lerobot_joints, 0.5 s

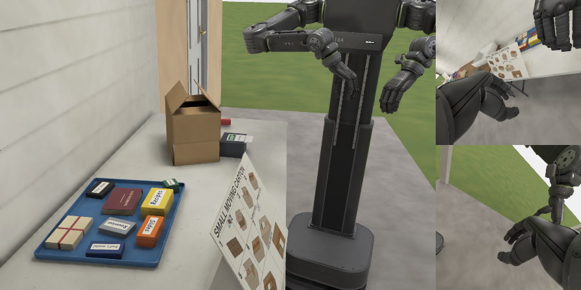R joints 68 30 -75 104 85 -63 -21, 449 22 385, 0 0 -100, 2 100 0, 24, tips 13 21 105, 17 58 105, 4 58 105, -11 58 102, -24 60 92. L joints 69 56 -76 110 65 -56 22, 530 171 385, 0 0 -100, -82 57 0, 24, tips 13 -21 104, 18 -58 106, 3 -57 106, -10 -58 102, -23 -60 92. Torso joints 930. Base. Camera 1786 177 746, -83 -39 -40, -43 90 1
{"right_j1.pos": 68.2, "right_j2.pos": 29.9, "right_j3.pos": -75.2, "right_j4.pos": 104.1, "right_j5.pos": 84.8, "right_j6.pos": -62.8, "right_j7.pos": -20.7, "right_grip.pos": 30, "right_thumb_x.pos": 12.7, "right_thumb_y.pos": 21.1, "right_thumb_z.pos": 104.7, "right_index_x.pos": 17.5, "right_index_y.pos": 57.9, "right_index_z.pos": 105.1, "right_middle_x.pos": 3.7, "right_middle_y.pos": 58.1, "right_middle_z.pos": 105.0, "right_ring_x.pos": -10.6, "right_ring_y.pos": 58.2, "right_ring_z.pos": 102.4, "right_little_x.pos": -23.5, "right_little_y.pos": 59.8, "right_little_z.pos": 92.1, "left_j1.pos": 68.7, "left_j2.pos": 56.3, "left_j3.pos": -75.6, "left_j4.pos": 110.3, "left_j5.pos": 64.9, "left_j6.pos": -55.7, "left_j7.pos": 21.6, "left_grip.pos": 30, "left_thumb_x.pos": 12.7, "left_thumb_y.pos": -20.8, "left_thumb_z.pos": 104.4, "left_index_x.pos": 17.9, "left_index_y.pos": -58.0, "left_index_z.pos": 105.7, "left_middle_x.pos": 3.3, "left_middle_y.pos": -57.3, "left_middle_z.pos": 105.6, "left_ring_x.pos": -10.3, "left_ring_y.pos": -58.4, "left_ring_z.pos": 101.7, "left_little_x.pos": -22.9, "left_little_y.pos": -59.9, "left_little_z.pos": 92.1, "t1.pos": 929.8, "forward.pos": 0.0, "left.pos": 0.0, "turn_left.pos": 0.0}

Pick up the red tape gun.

{"right_j1.pos": 67.7, "right_j2.pos": 36.0, "right_j3.pos": -77.3, "right_j4.pos": 104.9, "right_j5.pos": 82.9, "right_j6.pos": -65.5, "right_j7.pos": -27.9, "right_grip.pos": 57, "right_thumb_x.pos": 12.7, "right_thumb_y.pos": 11.1, "right_thumb_z.pos": 104.7, "right_index_x.pos": 17.5, "right_index_y.pos": 67.9, "right_index_z.pos": 105.1, "right_middle_x.pos": 3.7, "right_middle_y.pos": 68.1, "right_middle_z.pos": 105.0, "right_ring_x.pos": -10.6, "right_ring_y.pos": 68.2, "right_ring_z.pos": 102.4, "right_little_x.pos": -23.4, "right_little_y.pos": 71.2, "right_little_z.pos": 91.3, "left_j1.pos": 68.7, "left_j2.pos": 56.3, "left_j3.pos": -75.6, "left_j4.pos": 110.4, "left_j5.pos": 64.8, "left_j6.pos": -55.7, "left_j7.pos": 21.6, "left_grip.pos": 30, "left_thumb_x.pos": 12.8, "left_thumb_y.pos": -20.8, "left_thumb_z.pos": 104.4, "left_index_x.pos": 17.1, "left_index_y.pos": -57.5, "left_index_z.pos": 105.6, "left_middle_x.pos": 3.3, "left_middle_y.pos": -58.0, "left_middle_z.pos": 105.1, "left_ring_x.pos": -10.3, "left_ring_y.pos": -58.9, "left_ring_z.pos": 101.7, "left_little_x.pos": -22.8, "left_little_y.pos": -60.5, "left_little_z.pos": 92.1, "t1.pos": 929.7, "forward.pos": 0.0, "left.pos": 0.0, "turn_left.pos": 0.0}
